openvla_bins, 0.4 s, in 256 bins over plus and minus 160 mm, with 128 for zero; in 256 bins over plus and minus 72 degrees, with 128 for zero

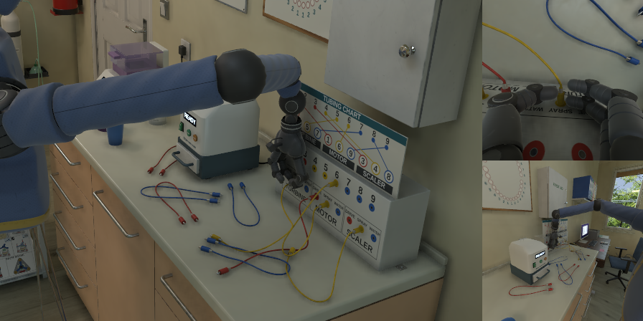R 143 67 1995, -1 88 47, -54 -40 74, 13, tips 0 -19 159, 15 17 160, -15 17 160. Base. Camera 1909, 5 -90 -44

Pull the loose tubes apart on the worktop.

119 110 104 127 125 127 39 128 124 128 128 132 128 128 132 128 128 128 128
